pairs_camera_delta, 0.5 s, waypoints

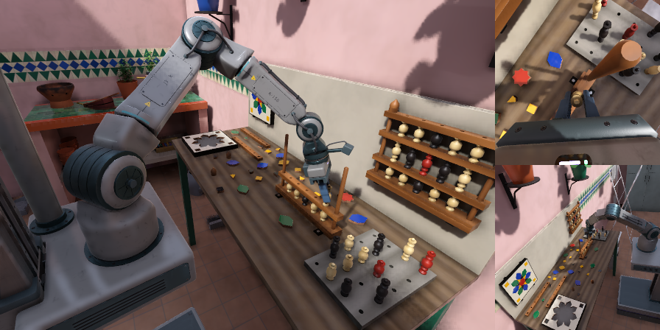R 241 93 764, 32 88 33, -38 45 -81, 21. Base. Camera 564, 1 -88 -48

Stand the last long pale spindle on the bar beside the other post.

position x=+0 y=+0 z=+0 grip=+15 | base forward=+0 left=+0 turn_left=+0.0
